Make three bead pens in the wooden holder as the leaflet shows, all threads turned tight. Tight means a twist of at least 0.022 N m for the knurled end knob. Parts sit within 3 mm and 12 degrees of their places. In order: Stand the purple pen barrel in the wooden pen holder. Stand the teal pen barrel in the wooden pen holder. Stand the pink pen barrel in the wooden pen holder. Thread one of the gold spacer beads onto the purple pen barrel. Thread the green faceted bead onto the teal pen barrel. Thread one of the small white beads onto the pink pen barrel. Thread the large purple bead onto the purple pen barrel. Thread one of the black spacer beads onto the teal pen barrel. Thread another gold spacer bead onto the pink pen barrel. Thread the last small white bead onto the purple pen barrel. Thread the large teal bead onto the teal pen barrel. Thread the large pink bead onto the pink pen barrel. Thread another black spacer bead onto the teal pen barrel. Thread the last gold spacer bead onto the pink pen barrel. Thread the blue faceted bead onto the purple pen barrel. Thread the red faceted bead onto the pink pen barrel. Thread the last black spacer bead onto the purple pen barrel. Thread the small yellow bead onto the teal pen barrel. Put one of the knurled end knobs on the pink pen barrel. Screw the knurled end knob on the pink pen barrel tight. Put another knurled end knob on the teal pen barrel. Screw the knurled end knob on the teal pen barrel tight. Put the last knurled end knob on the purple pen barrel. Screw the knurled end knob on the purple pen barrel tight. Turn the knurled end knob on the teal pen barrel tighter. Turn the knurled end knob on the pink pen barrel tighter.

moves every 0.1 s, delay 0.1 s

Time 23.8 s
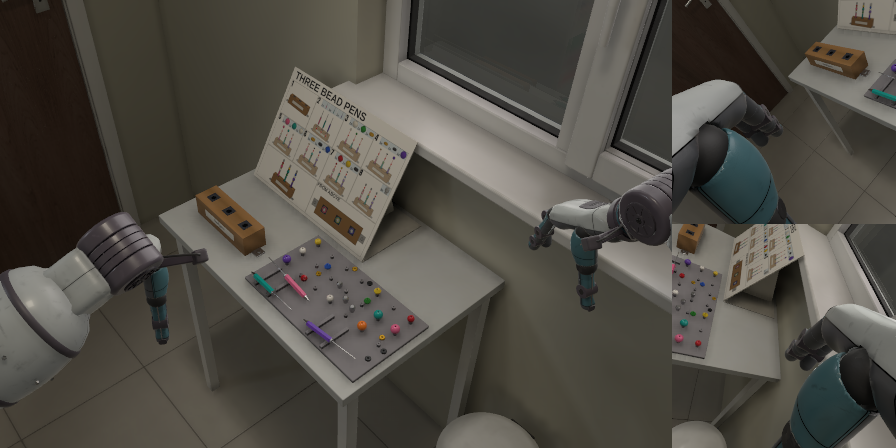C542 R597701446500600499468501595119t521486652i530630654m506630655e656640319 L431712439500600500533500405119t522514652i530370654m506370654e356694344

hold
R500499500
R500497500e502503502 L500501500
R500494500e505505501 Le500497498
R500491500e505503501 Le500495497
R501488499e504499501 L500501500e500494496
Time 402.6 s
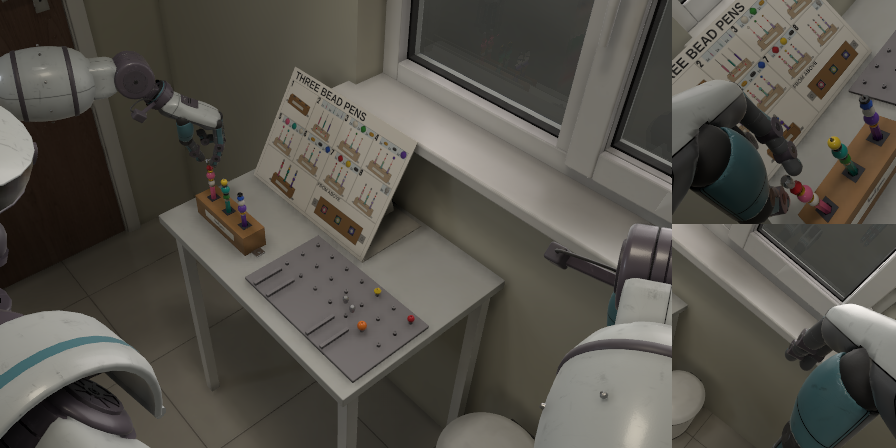C542 R591664379499600499564501577119t521486652i530630654m506630655e523628259 L431734569504600502403504475001t512458653i534429655m509444587e304667514

Lt507496499i495505499
Lt504490498i500511498
Lt502487498i502513498
Lt499488498i502512497
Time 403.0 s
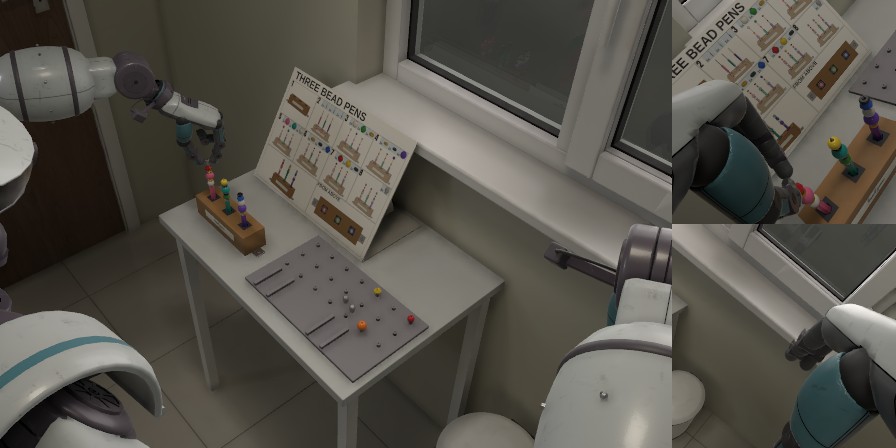C542 R591664379499600499564501577119t521486652i530630654m506630655e523628259 L431734569504600502403504475001t523459652i524429654m509444587e304667514

Lt498489498
Lt498488497i503512496
Lt498487497i504512496
Li504512496
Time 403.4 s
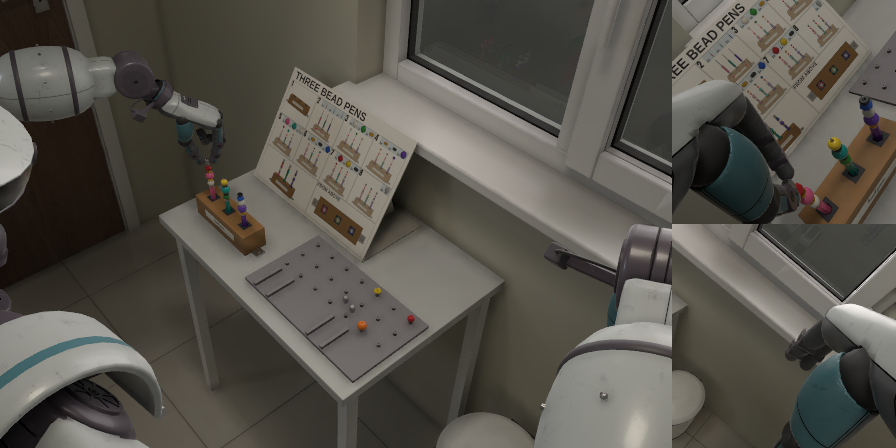C542 R591664379499600499564501577119t521486652i530630654m506630655e523628259 L431734568504600502403504475000t520458653i525431655m509444587e304667514

Lt499486497i503513496
Li502513496
Lt501486498i501513497
hold
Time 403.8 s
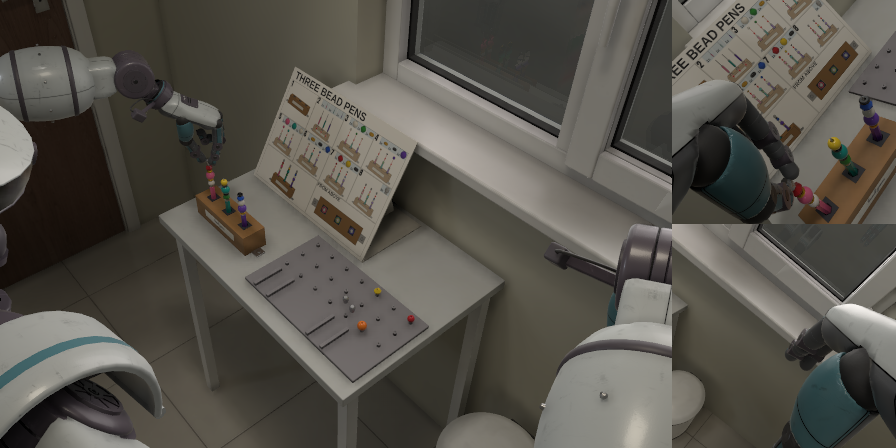C542 R591664379499600499564501577119t521486652i530630654m506630655e523628259 L431734568504600502403504475000t514454653i531433655m509444587e304667514

Lt497499501i503501500
Lt496502500i505498499
Lt497503500i505497500
Lt501506500i501494500
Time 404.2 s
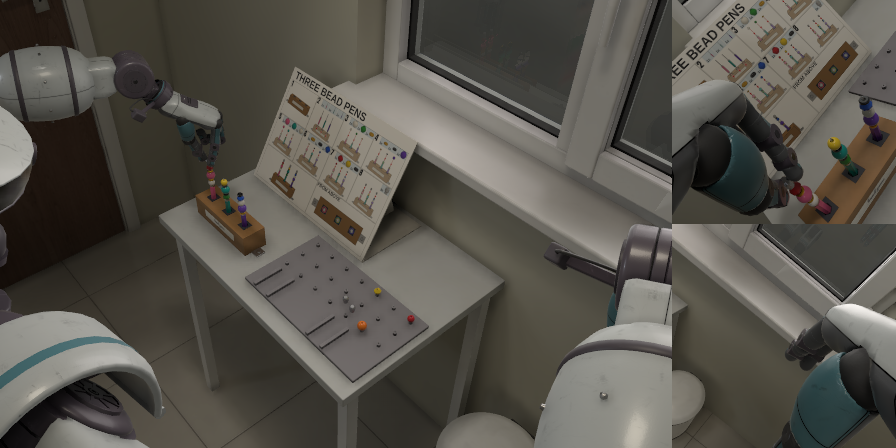C542 R591664379499600499564501577119t521486652i530630654m506630655e523628259 L431734568504600502403504475000t510452653i535436655m509444587e303667514

Lt507508500i495492500
L500500500t512508500i489492500
Lt512506500i489495500
Lt508500499i493501499
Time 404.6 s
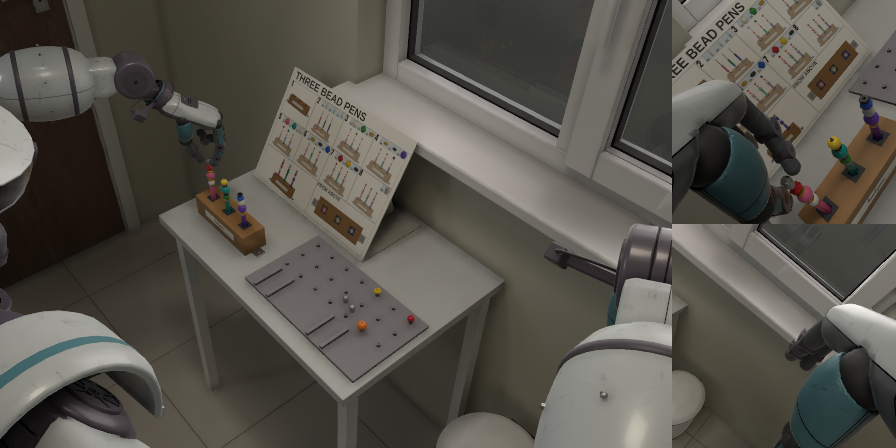C542 R591664379499600499564501577119t521486652i530630654m506630655e523628259 L431734569504600502403504475003t515459653i532428655m509444587e304667514

Lt504492498i498509498
Lt502487497i501513497
Lt499488498i501513498
hold
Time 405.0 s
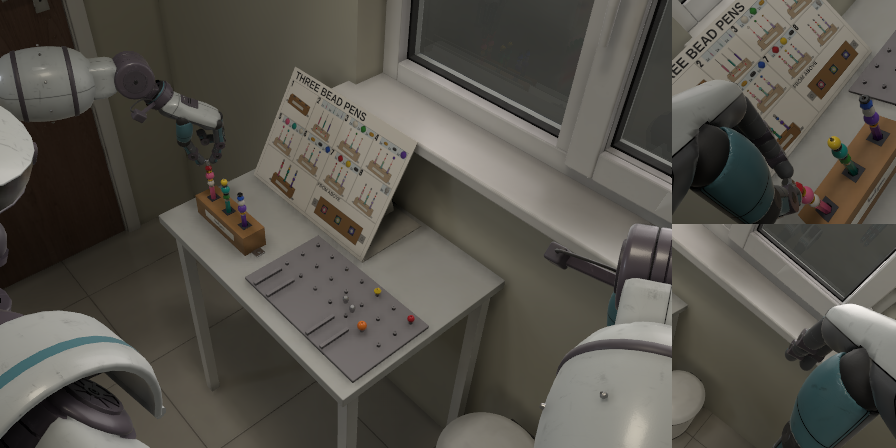C542 R591664379499600499564501577119t521486652i530630654m506630655e523628259 L431734569504600502403504475001t523458652i525430654m509444587e304667514

Lt498488498i502511497
Li504511496
Lt498487497i504512496
Lt499486497i504512496
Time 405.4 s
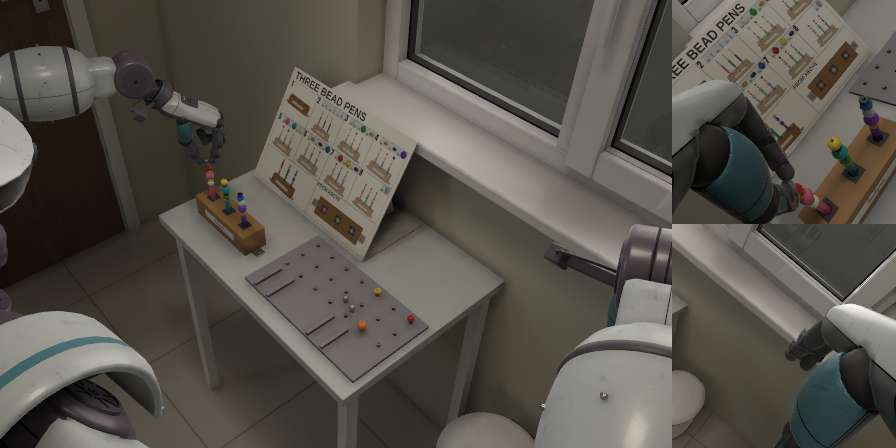C542 R591664379499600499564501577119t521486652i530630654m506630655e523628259 L431734568504600502403504475000t520458653i526431655m509444587e304667514

Lt500486497i503512496
Lt501486497i502513496
Lt503487498
Lt498498500i503502500
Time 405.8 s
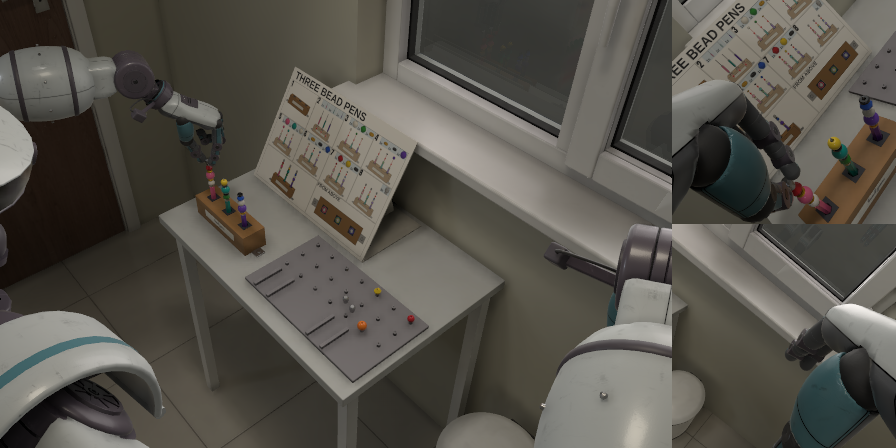C542 R591664379499600499564501577119t521486652i530630654m506630655e523628259 L431734568504600502403504475000t514453653i532434655m509444587e304667514

L500501500t496501500i504499500
Lt495502500i505498500
Lt498504500i502496500
Lt504507500i497493500
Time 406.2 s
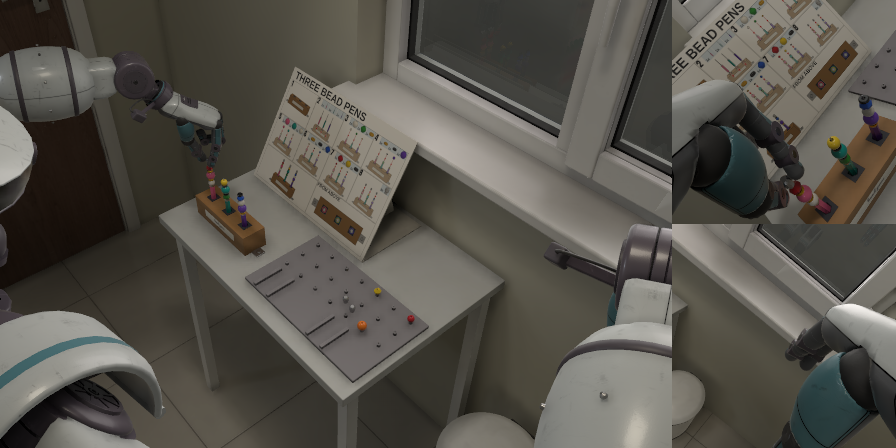C542 R591664379499600499564501577119t521486652i530630654m506630655e523628259 L431734568503600502403504475000t509453653i536435655m509444587e303667514

Lt511508500i491492500
Lt513507500i488493500
Lt510502500i491498500
Lt506495499i496506499
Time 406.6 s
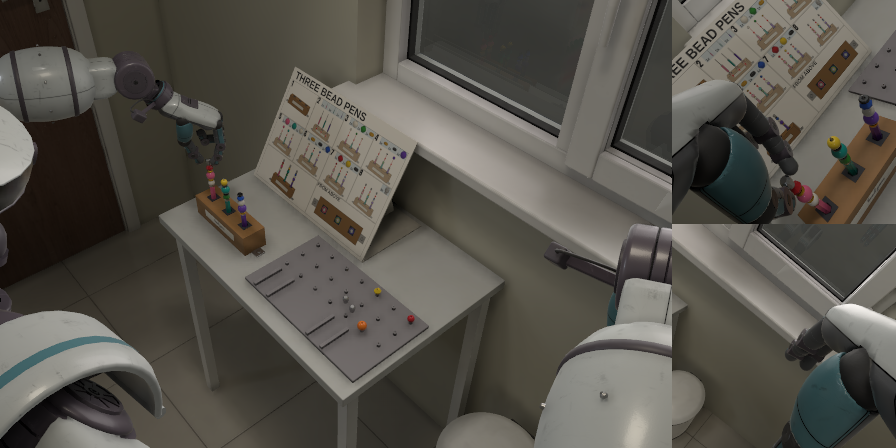C542 R591664379499600499564501577119t521486652i530630654m506630655e523628259 L431734568504600502403504475005t518460653i529426655m509444587e304667514

Lt503488498i500512498
Lt501487497i501514497
Lt498489497
Lt498489497i503512496
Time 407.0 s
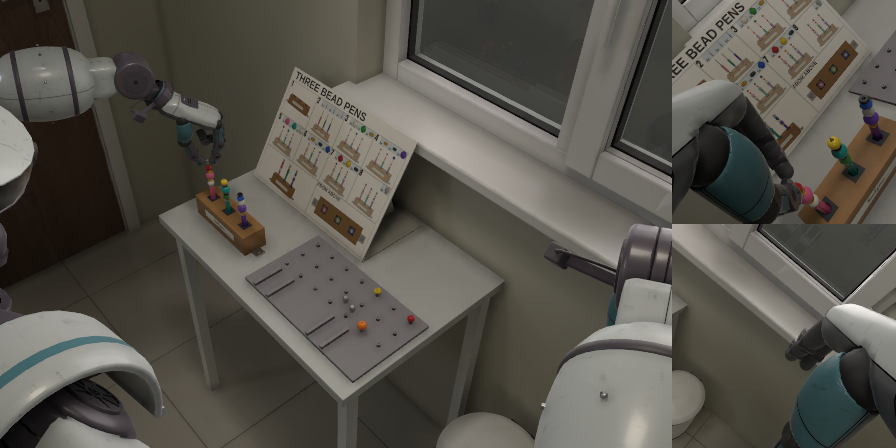C542 R591664379499600499564501577119t521486652i530630654m506630655e523628259 L431734568504600502403504475000t523457653i524430655m509444587e304667514

Lt497488497
Li504512496
Lt499487497i504512496
Lt500486498
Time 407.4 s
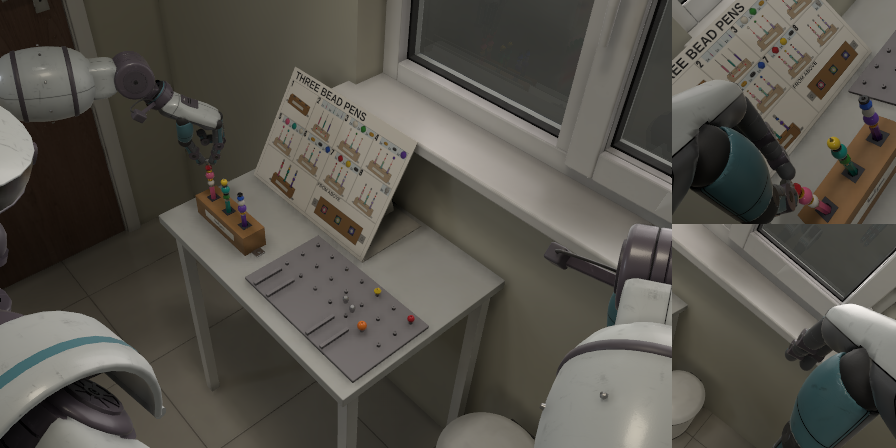C542 R591664379499600499564501577119t521486652i530630654m506630655e523628259 L431734568504600502403504475000t519457653i527431655m509444587e304667514

Lt500486498i502512497
Li501512497
Lt503488498i500512497
Lt497500500i504499500
